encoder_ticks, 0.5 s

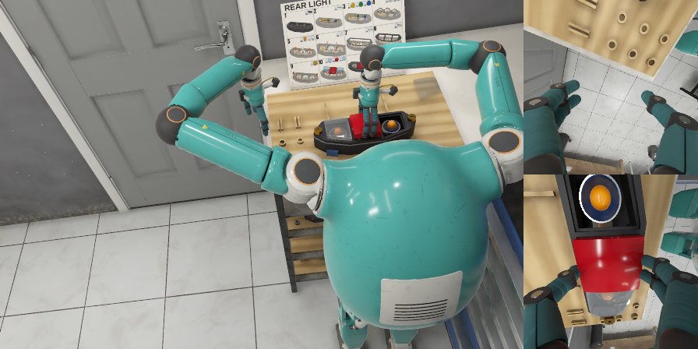R joints 99 37 -70 103 98 -89 -94, 385 14 980, -8 6 -99, -100 -3 8, 82, tips 0 -50 145, 12 49 146, -12 49 146. L joints 122 95 -103 116 -70 84 -119, 391 341 1042, -2 1 -100, -94 -34 1, 88, tips 0 53 146, 12 -52 147, -12 -52 147. Torso joints 467. Base. Camera -637 251 2099, 61 7 -79, -5 -99 -12
3179,2466,1257,3222,3163,1030,974,82,0,-50,145,12,49,146,-12,49,146,3436,3129,879,3372,1249,3005,697,88,0,53,146,12,-52,147,-12,-52,147,467,0,0,2048

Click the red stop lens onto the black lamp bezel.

3190,2470,1242,3223,3163,1035,974,67,0,-11,138,12,17,142,-12,17,142,3437,3129,880,3371,1249,3006,697,88,0,53,146,12,-52,147,-12,-52,147,467,0,0,2048
